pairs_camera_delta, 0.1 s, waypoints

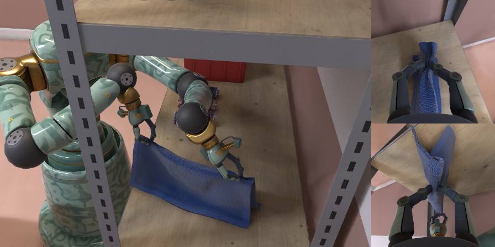R -88 45 875, 32 86 40, 53 -51 68, 1, tips 0 -5 93, 0 7 93. L 115 123 788, 59 78 20, -47 54 -70, 1, tips 0 -3 94, 0 -15 94. Camera 1341, -1 -80 -61

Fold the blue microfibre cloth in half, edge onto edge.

R: position x=-17 y=-31 z=-4 rotation rx=+0.0 ry=+8.4 rz=+6.5 grip=-1 thumb thumb_x=+0 thumb_y=+25 thumb_z=-23 index index_x=+0 index_y=-34 index_z=-35 | L: position x=-47 y=-9 z=-48 rotation rx=-0.2 ry=+11.1 rz=+8.2 grip=-1 thumb thumb_x=+0 thumb_y=-25 thumb_z=-27 index index_x=+0 index_y=+40 index_z=-36
